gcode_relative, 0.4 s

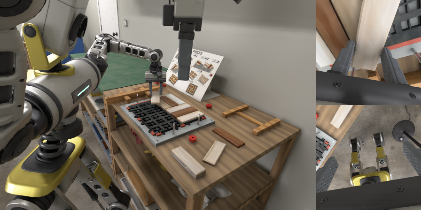R 394 -86 1258, 0 0 -100, 0 -100 0, 110. L 277 479 939, 1 1 -100, -100 -9 -1, 45. Base. Camera 378 -479 1364, -8 88 -46, 99 10 2

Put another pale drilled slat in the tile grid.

T2 G91 G1 X-27.6 Y-16.7 Z-0.6 A0.0 B-0.1 C-31.1 S36.1
